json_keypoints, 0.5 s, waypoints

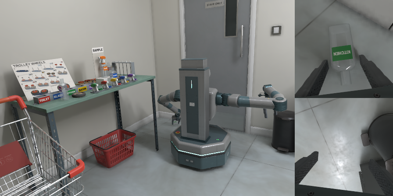R 297 -593 423, -10 -17 -98, 86 -50 0, 126. L 635 585 31, 41 38 -83, 68 -73 0, 78. Base. Camera -1966 -726 1222, 80 54 -26, 54 -84 -8
{"right": {"points": [309.0, -572.4, 540.4, 233.8, -555.6, 422.8, 360.2, -629.5, 422.6]}, "left": {"points": [586.0, 539.8, 130.8, 668.1, 549.2, 30.9, 601.3, 620.8, 30.8]}, "base": [0.0, 0.0, 0.000]}

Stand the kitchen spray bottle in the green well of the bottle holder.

{"right": {"points": [308.9, -572.7, 540.1, 233.8, -555.7, 422.6, 360.2, -629.7, 422.3]}, "left": {"points": [590.5, 545.2, 120.8, 672.9, 554.6, 21.2, 606.0, 626.3, 20.9]}, "base": [-0.3, 0.4, 0.000]}
